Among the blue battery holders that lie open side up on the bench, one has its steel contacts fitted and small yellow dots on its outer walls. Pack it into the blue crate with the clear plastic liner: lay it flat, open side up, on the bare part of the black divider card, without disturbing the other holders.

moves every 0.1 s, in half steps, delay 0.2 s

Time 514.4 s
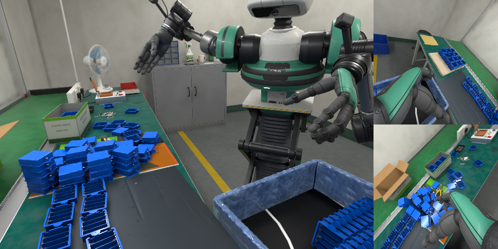C520 R463517459471562427436544563096t515488623i521606624m504606625r487607622l472604602e491487560 L558541367416554507493477597096t515512623i521394624m504394625r487393622l472396602e643573422

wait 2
Ri501500500r500489501l500498501
Ri502500500m501500500r500458494l502476507
Rm502500500r502436467l506446496
Rm502500500r503447447l507438468
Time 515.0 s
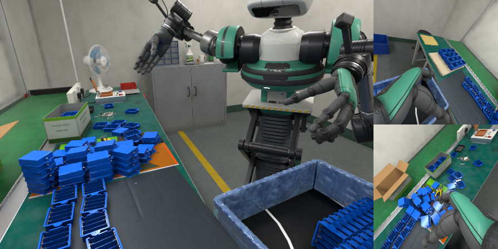C520 R463517459471562427436544563096t515488623i522605624m504606625r487600622l472603603e491487560 L558541367416554507493477597096t515512623i521394624m504394625r487393622l472396602e643573422

Ri501500500r502475452l504461454
Rl501488464
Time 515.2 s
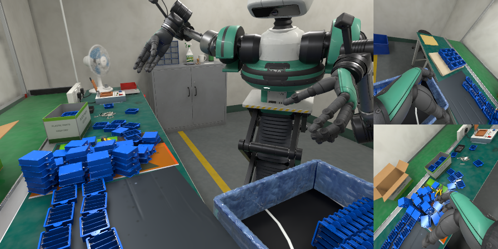C520 R463517459471562427436544563096t515488623i523605624m505606625r488552605l476565606e491487560 L558541367416554507493477597096t515512623i521394624m504394625r487393622l472396602e643573422

Rl501500483
Ri500498501r500500498l501500495
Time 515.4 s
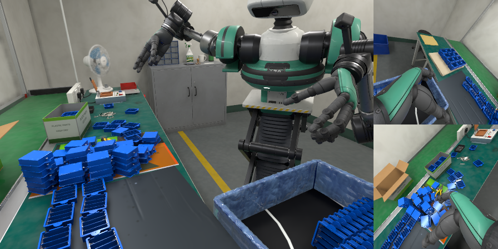C520 R463517459471562427436544563096t515488623i523605624m506606625r490540570l478538570e491487560 L558541367416554507493477597096t515512623i521394624m504394625r487393622l472396602e643573422

R498504501503496500500t500506501i500492501m500494500l501500496
R493514505508490501500t500511501m500488500
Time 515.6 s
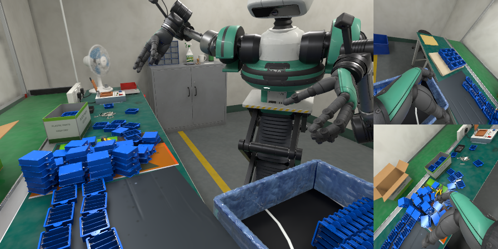C520 R463517459471562427436544563096t515488623i524605624m506606625r490540567l478539562e491487560 L558541367416554507493477597096t515512623i521394624m504394625r487393622l472396602e643573422

R489526508515484504500t500508501m500488500l500500499
R484536511522476507500t500506500i500496500m500495500
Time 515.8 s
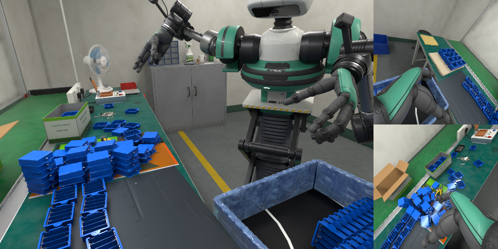C520 R463518459472563428435543563096t515491624i523600626m506603625r490540567l479539560e491487561 L558541367416554507493477597096t515512623i521394624m504394625r487393622l472396602e643573422

R480546514527470508500i500499500
R477552516531464510500t500512501i500494501m500496500r500501498l501500499
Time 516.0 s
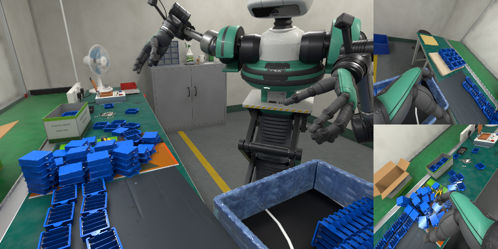C520 R462521460476567430430538561084t515497624i524597625m506595625r490540566l479539560e493486562 L558541367416554507493477597096t515512623i521394624m504394625r487393622l472396602e643573422

R476558514534462510500t500502500i500498500m500498500r500501500l501500500
R476560514537460511500t500508501i500497500m500496500r500500499l500500499
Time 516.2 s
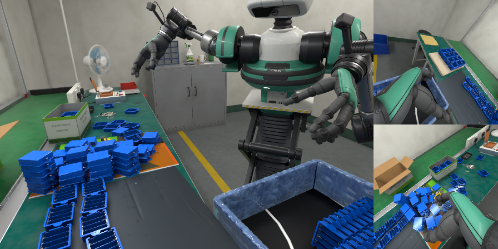C520 R460527461482574435422530555081t515499624i524596626m506595625r490540566l478539560e494485563 L558541367416554507493477597096t515512623i521394624m504394625r487393622l472396602e643573422

R474560516537460511500t500496499i500501499m500501500r500500501l500500501
R475558517537462511500
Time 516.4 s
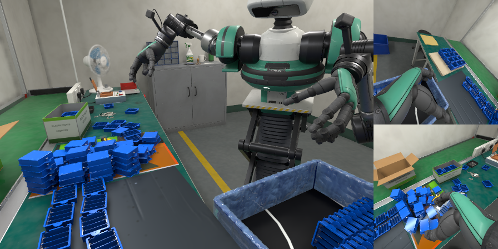C520 R458531462486579440416523549073t515505625i524593626m506592625r490540565l479539559e495485563 L558541367416554507493477597096t515512623i521394624m504394625r487393622l472396602e643573422

R477558516534462510500i500501500
R476560514534462510500t500498500
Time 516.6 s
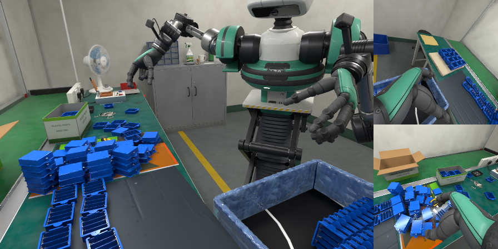C520 R455540465492588452407511535073t515504625i524593625m506592625r490540566l479539560e495483562 L558541367416554507493477597096t515512623i521394624m504394625r487393622l472396602e643573422

R476560514537462511500
R476560514537460511500
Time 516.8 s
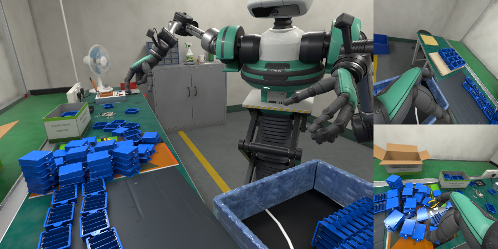C520 R453545466495591460404506526077t515501624i524594625m506593625r490540566l479539560e495483562 L558541367416554507493477597096t515512623i521394624m504394625r487393622l472396602e643573422

R476560514536460509500l500500499
R475560517534462510500
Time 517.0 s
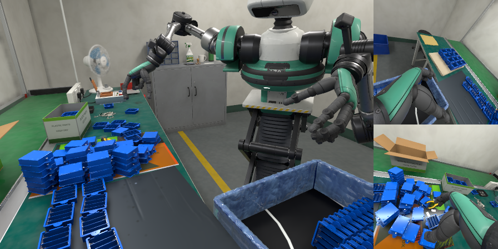C520 R450553469496597475400498509078t515501624i524593626m506593625r490540566l479539560e492482559 L558541367416554507493477597096t515512623i521394624m504394625r487393622l472396602e643573422

R475560517534462510500
R475558517534460510500
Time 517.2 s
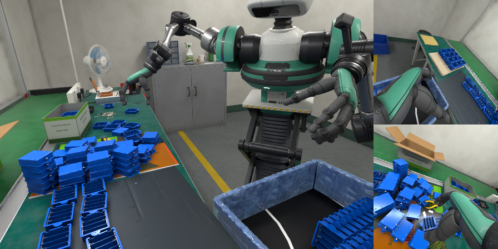C520 R447559471496599487400495494078t515501624i524593626m506593625r490540566l478539560e490483557 L558541367416554507493477597096t515512623i521394624m504394625r487393622l472396602e643573422

R475558517534460510500
R474556518534462510500
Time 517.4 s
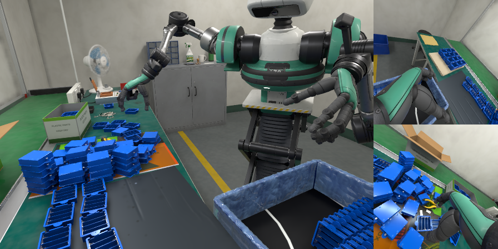C520 R444566473493600499403493479078t515501624i524593626m506593625r490540566l478539559e488483555 L558541367416554507493477597096t515512623i521394624m504394625r487393622l472396602e643573422

R475550517531466510500
R477542516526472509500
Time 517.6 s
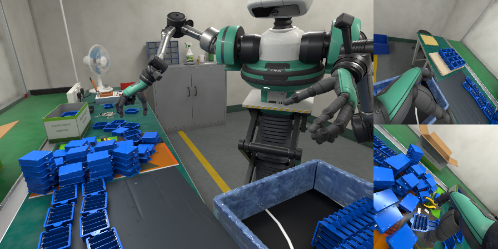C520 R442572475489599510407493464078t515501624i524593626m506593625r490540566l478539559e486485553 L558541367416554507493477597096t515512623i521394624m504394625r487393622l472396602e643573422

R483530514519478506500
R490518510512486504500
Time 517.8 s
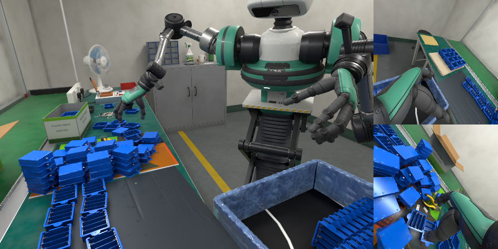C520 R439577477484597519412495452078t515501624i524593626m506593625r490540566l478539559e485486551 L558541367416554507493477597096t515512623i521394624m504394625r487393622l472396602e643573422

R492508506507492503500
R497502502
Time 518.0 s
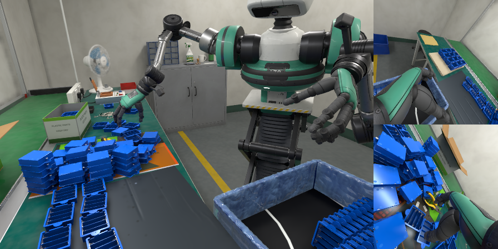C520 R437580479481595524416496446078t515501624i524593626m506593625r490540566l478539559e484487550 L558541367416554507493477597096t515512623i521394624m504394625r487393622l472396602e643573422

hold
hold
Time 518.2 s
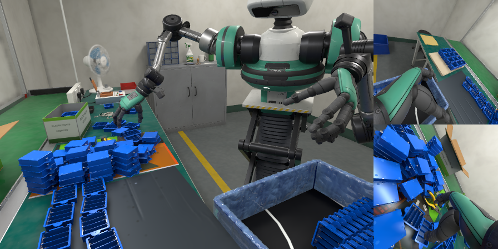C520 R436581479479595525417497444078t515501624i524593626m506593625r490540566l478539559e484487550 L558541367416554507493477597096t515512623i521394624m504394625r487393622l472396602e643573422

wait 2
R501514502
R502532503
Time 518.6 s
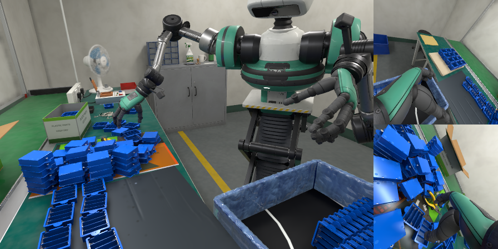C520 R436581479479595525417497444078t515501624i524593626m506593625r490540566l478539559e484487550 L558541367416554507493477597096t515512623i521394624m504394625r487393622l472396602e643573422

R505552504
R502560503
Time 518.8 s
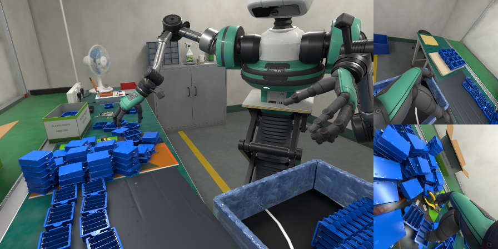C520 R436583479479595525417497444078t515501624i524593626m506593625r490540566l478539559e483489550 L558541367416554507493477597096t515512623i521394624m504394625r487393622l472396602e643573422

R502558503
R501548502
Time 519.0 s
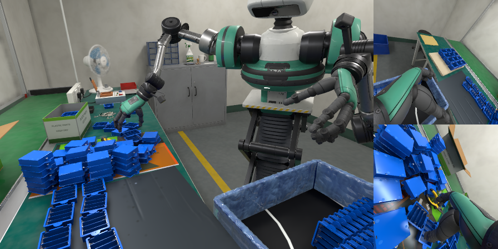C520 R437588480479595525417497444078t515501624i524593626m506593625r490540566l478539559e481494549 L558541367416554507493477597096t515512623i521394624m504394625r487393622l472396602e643573422

R500534500
R500524500
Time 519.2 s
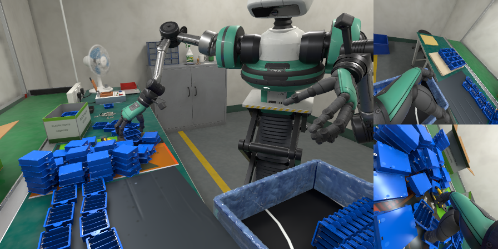C520 R437594480480595525417497444078t515501624i524593626m506593625r490540566l478539559e480498549 L558541367416554507493477597096t515512623i521394624m504394625r487393622l472396602e643573422

hold
R503504500
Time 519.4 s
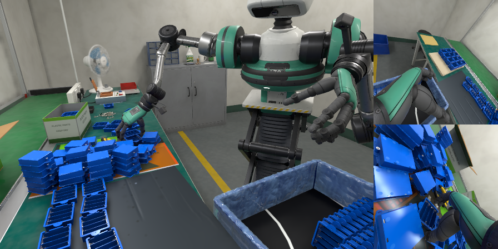C520 R437597480479595525417497444078t515501624i524593626m506593625r490540566l478539559e479499549 L558541367416554507493477597096t515512623i521394624m504394625r487393622l472396602e643573422

hold
hold
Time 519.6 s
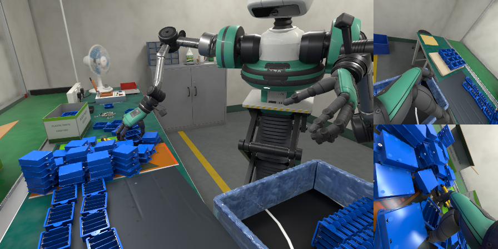C520 R437599480479595525417497444078t515501624i524593626m506593625r490540566l478539559e479500549 L558541367416554507493477597096t515512623i521394624m504394625r487393622l472396602e643573422

Rt500503500i500498500m500497500
Rt500509500i500493500m500492500
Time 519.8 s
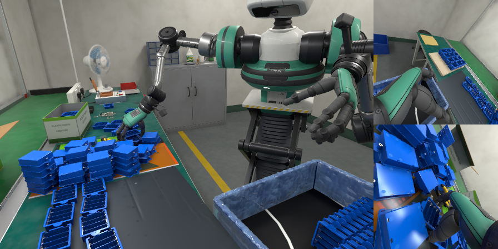C520 R437599480479595525417497444078t515501624i524593626m506593625r490540566l478539559e479500549 L558541367416554507493477597096t515512623i521394624m504394625r487393622l472396602e643573422

Rt500512500i500489500m500488500
Rt500512500i500489500m500488500
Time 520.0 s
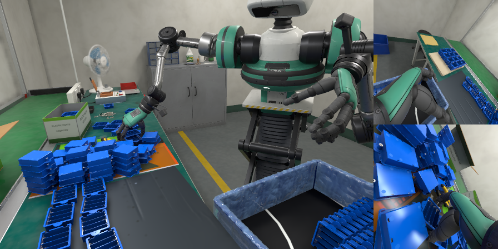C520 R437599480479595525417497444072t515503624i523591626m506590625r490540566l478539559e479500549 L558541367416554507493477597096t515512623i521394624m504394625r487393622l472396602e643573422

Rt499500500i500499500m500499500
Rt500504500i500501500m500499500r500500499
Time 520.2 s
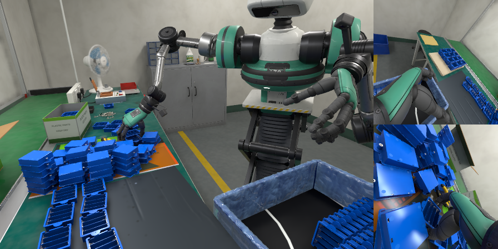C520 R437599480479595525417497444058t515510624i524583626m506583626r490540566l478539559e479500549 L558541367416554507493477597096t515512623i521394624m504394625r487393622l472396602e643573422

Rt500510500i500499500m500497499r500500497l501500497
Rt501515499i500495500m500493499
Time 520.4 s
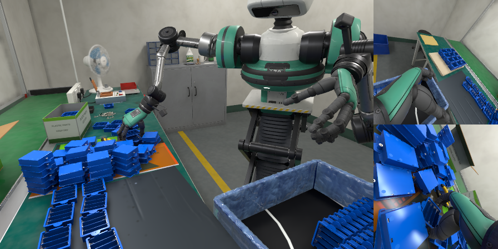C520 R437599480479595525417497444060t515509624i524584626m506584626r490540566l478539559e479500549 L558541367416554507493477597096t515512623i521394624m504394625r487393622l472396602e643573422

Rt501512499r500500497
Rt500514498i500493499m500490498r500500497l501501498
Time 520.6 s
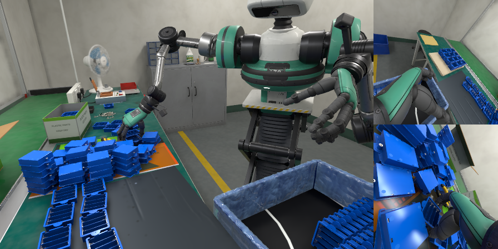C520 R437599480479595525417497444056t515512625i524584626m506584625r490540564l479539557e479500549 L558541367416554507493477597096t515512623i521394624m504394625r487393622l472396602e643573422

Ri499492499m500489498l501501498
Rr500500497l500500498
Ri499494500m500491499r500500497l500500498
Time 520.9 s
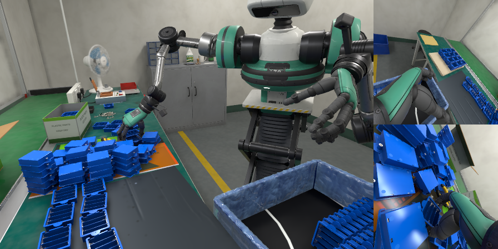C520 R437599480479595525417497444056t515513625i524583626m506584625r490540563l479539556e479500549 L558541367416554507493477597096t515512623i521394624m504394625r487393622l472396602e643573422

R500496500 L503498500
R500482500t500515498r500501497l500501498 L517490500500496500500
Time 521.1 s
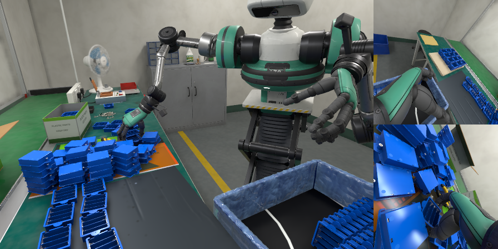C520 R437599480479595525417497444055t515512624i523582625m506583625r490540561l479540555e479500549 L558541367416554507493477597096t515512623i521394624m504394625r487393622l472396602e643573422

R499462498 L535482498500492500500
R502438499 L558472496500488500500
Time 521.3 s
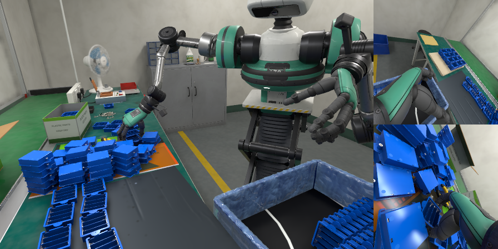C520 R437598480479595525417497444055t515512624i523582625m506583625r490540559l479540553e479499549 L558541367416554507493477597096t515512623i521394624m504394625r487393622l472396602e644573422

R508420494500498500500r500501499l500501498e522444511 L574468494500486500500
R528414478494494502500 L580464493500484500500
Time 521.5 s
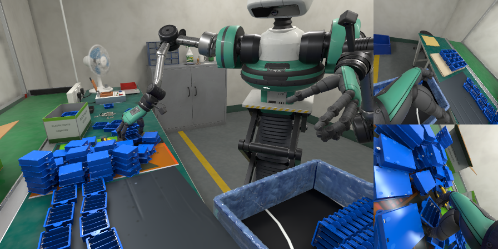C520 R437594480479595525417496444055t515512624i523582625m506583625r490541558l478541552e481494549 L563539366416554503489477597096t515512623i521394624m504394625r487393622l472396602e646572422

R550426460490490502500 L577464495500484500500
R566454441484486501500r499501499 L561470496500488500500
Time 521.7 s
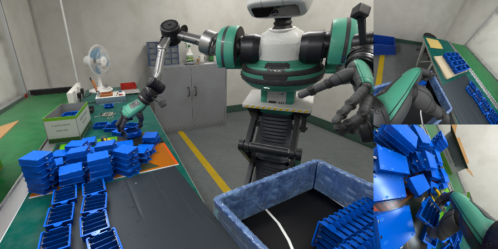C520 R438585479479595524418496443055t515512624i523582625m506583625r490541557l478541551e484489550 L571535365416554499484477596096t515512623i521394624m504394625r487393622l472396602e649572421

R577482429478484500500 L542480497500492500500
R579498421476482500500 L520490498
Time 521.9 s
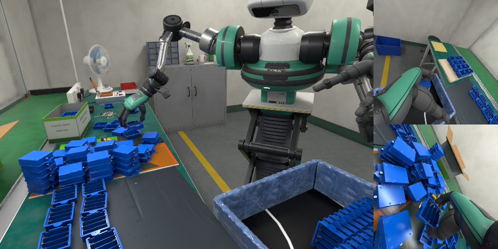C520 R444577474476595519420492440055t515512624i523582625m506583625r490542557l478542551e485487551 L579531365416554494478477595096t515512623i521394624m504394625r487393622l472396602e651571421

R579502418476482500500 L506496498
R579502418480482499500
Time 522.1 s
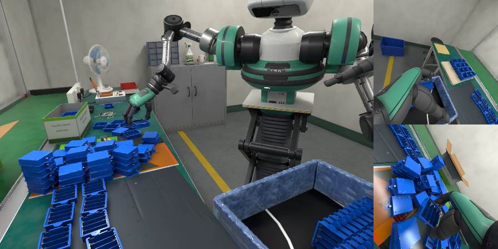C520 R452576466475596509424487436055t515512624i523582625m506583625r490542556l478542551e483491551 L583530364416554492476477594096t515512623i521394624m504394625r487393622l472396602e651571421

R579502418485482496500 L500498500
R578502416490484497500
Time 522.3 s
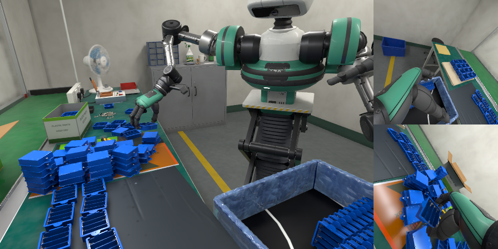C520 R458576459475597502427482434055t515512624i523582625m506583625r490542556l478542551e482494551 L583529364416554492476477594096t515512623i521394624m504394625r487393622l472396602e651571420

R579502418495486496500
R582502418498486497500e494658443
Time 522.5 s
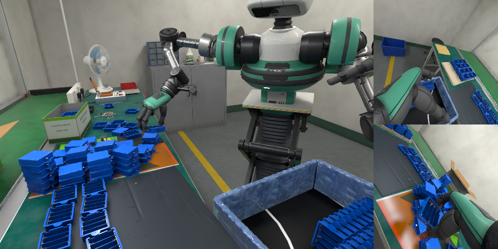C520 R469576448476597494433479429055t515512624i523582625m506583625r490542556l478542551e477511547 L583529364416554492476477594096t515512623i521394624m504394625r487393622l472396602e651571420

R585500419498484497500e507640427
R589500421496484498500
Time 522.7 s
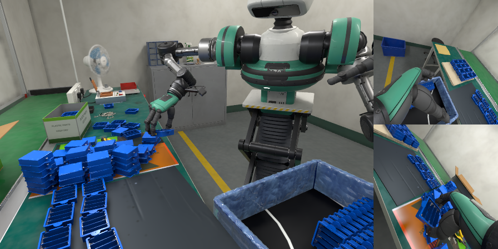C520 R475577441477597492435479427055t515512624i523582625m506583625r490542556l478542551e476520545 L583529364416554492476477594096t515512623i521394624m504394625r487393622l472396602e651571420

R590500427496484498500
R593500430498484497500e512554409
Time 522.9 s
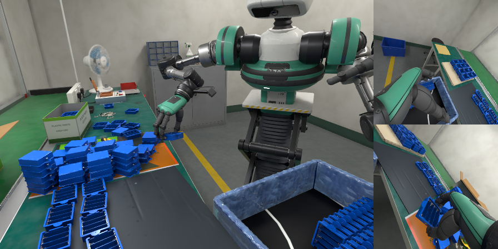C520 R486576431479597489440479423055t515512624i523582625m506583625r490542556l478542551e478541532 L583529364416554492476477594096t515512623i521394624m504394625r487393622l472396602e651571420

R595500434498484497500e501514404
R596500438498484497500e498494403
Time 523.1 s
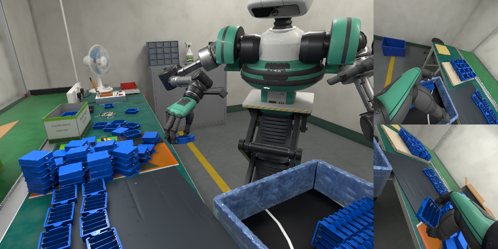C520 R495577423481597487444478420055t515512624i523582625m506583625r490542556l478542551e480548523 L583529364416554492476477594096t515512623i521394624m504394625r487393622l472396602e651571420

R598500441498484497500e506492403
R601500446498484497500e514496405
